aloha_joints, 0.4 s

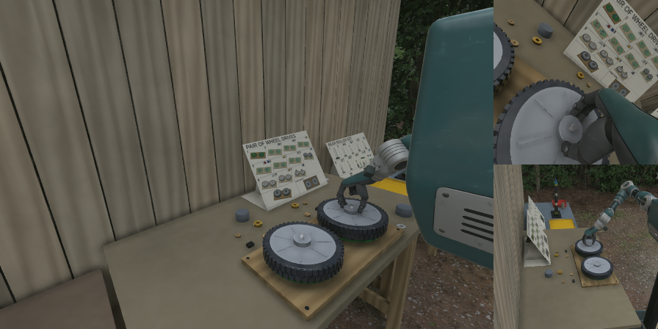R joints 21 90 -58 124 27 -37 67, 404 -333 101, 0 -1 -100, 100 1 0, 40, tips 16 18 124, 24 74 125, 6 72 126, -10 42 56, -22 41 51. Torso joints 776. Base. Camera 24 367 501, 77 -56 -31, -60 -80 -5
[0.363, 1.572, -1.006, 2.163, 0.473, -0.648, 1.170, 0.41, 0.016, 0.018, 0.124, 0.024, 0.074, 0.125, 0.006, 0.072, 0.126, -0.010, 0.042, 0.056, -0.022, 0.041, 0.051, 0.776, 0.000, 0.000, 0.000]

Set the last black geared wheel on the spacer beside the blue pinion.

[0.359, 1.566, -1.009, 2.157, 0.466, -0.646, 1.173, 0.42, 0.016, 0.017, 0.125, 0.024, 0.075, 0.125, 0.006, 0.073, 0.126, -0.010, 0.042, 0.056, -0.021, 0.041, 0.051, 0.776, 0.000, 0.000, 0.000]
